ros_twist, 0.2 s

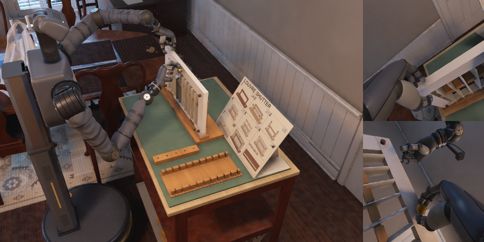R 619 -16 288, 100 -1 -5, 4 59 81, 23, tips 14 28 124, 24 66 125, 6 67 125, -10 43 56, -22 41 51. L 638 163 319, 3 0 -100, -100 0 -3, 19, tips 15 -23 124, 15 -70 125, 6 -43 75, -10 -40 66, -21 -39 59. Base. Camera 47 -1435 1191, 30 72 -63, 92 -39 -1

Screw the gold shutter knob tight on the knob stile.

right_twist: {linear: {x: 0.000, y: 0.000, z: 0.000}, angular: {x: 0.00, y: 0.00, z: 0.00}}
right_gripper: {position: 0.029}
right_thumb: {thumb_x: -0.001, thumb_y: -0.006, thumb_z: 0.000}
right_index: {index_x: 0.000, index_y: 0.000, index_z: 0.000}
right_middle: {middle_x: -0.001, middle_y: 0.005, middle_z: -0.001}
right_ring: {ring_x: 0.000, ring_y: 0.000, ring_z: 0.000}
right_little: {little_x: 0.000, little_y: 0.000, little_z: 0.000}
left_twist: {linear: {x: 0.000, y: 0.000, z: 0.000}, angular: {x: 0.00, y: 0.00, z: 0.00}}
left_gripper: {position: 0.020}
left_thumb: {thumb_x: 0.000, thumb_y: 0.000, thumb_z: 0.000}
left_index: {index_x: 0.000, index_y: 0.000, index_z: 0.000}
left_middle: {middle_x: 0.000, middle_y: 0.000, middle_z: 0.000}
left_ring: {ring_x: 0.000, ring_y: 0.000, ring_z: 0.000}
left_little: {little_x: 0.000, little_y: 0.000, little_z: 0.000}
cmd_vel: {linear: {x: 0.000, y: 0.000}, angular: {z: 0.00}}
